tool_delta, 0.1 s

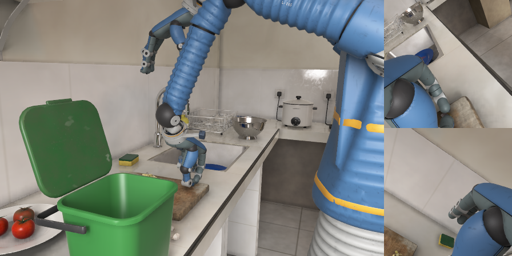R -94 -5 1146, 0 100 0, -92 0 39, 154, tips 26 -17 196, 37 167 199, 7 168 200, -22 168 194. L 10 419 1072, 0 100 1, -41 1 -91, 0, tips 30 -57 176, 33 -91 177, 11 -70 105, -19 -67 93. Camera 446, 0 19 98, 100 -2 0

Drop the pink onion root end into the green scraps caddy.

R500500500 L500502492500500500500t500498499i500502500m500501501r500501500
